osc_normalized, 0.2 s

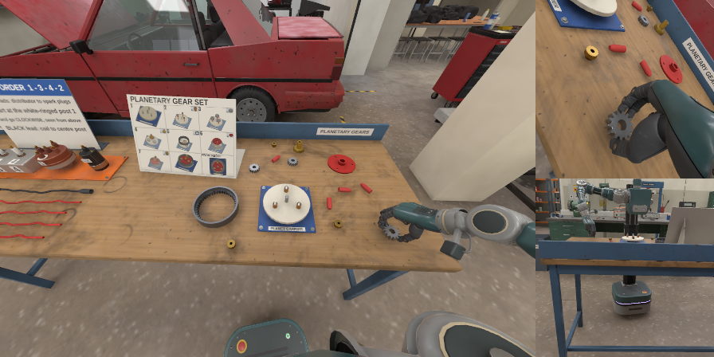R 307 -430 879, 1 0 -100, 92 38 1, 37, tips 15 20 124, 24 74 125, 7 71 125, -9 40 59, -21 40 54. Base. Head -9 48. Camera 128 -19 1390, 66 -11 -74, -16 -99 0

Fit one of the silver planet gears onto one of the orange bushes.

[0.100, 0.123, 0.133, -0.001, -0.003, 0.117, 0.53, 0.000, 0.000, 0.000, 0.000, 0.000, 0.000, 0.000, 0.000, 0.000, 0.001, 0.006, -0.008, 0.000, 0.002, -0.007, 0.000, 0.000, 0.000, 0.000, 0.000]
